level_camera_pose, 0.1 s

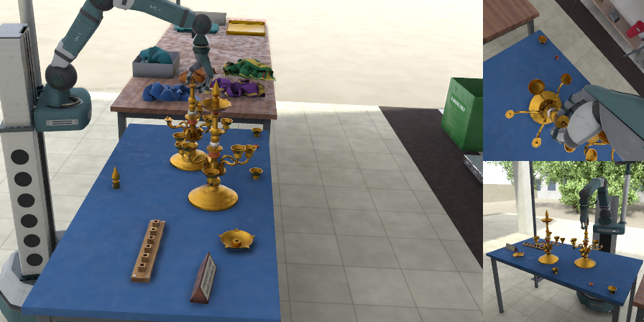R -161 610 1972, -60 80 -1, 80 60 2, 24, tips 16 29 123, 21 66 124, 4 69 124. Base. Camera 931, 2 42 91, 100 -4 0
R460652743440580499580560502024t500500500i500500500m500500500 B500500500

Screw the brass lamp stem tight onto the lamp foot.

R460653743446580527571560464009t501514497i499490498m500494500
